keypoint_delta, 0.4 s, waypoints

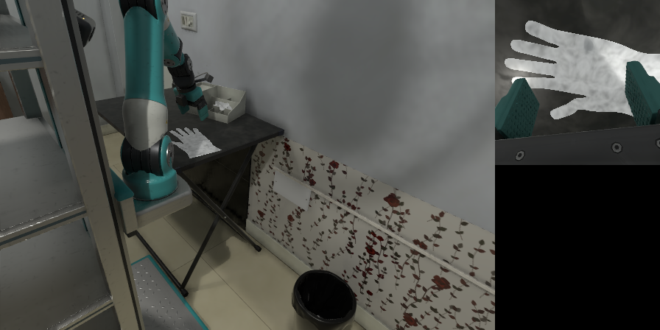R -179 403 1050, 18 95 24, 82 -1 -58, 88. Camera 1251, 3 51 86, 100 -5 0

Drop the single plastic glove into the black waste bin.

R489518483535499508493500463
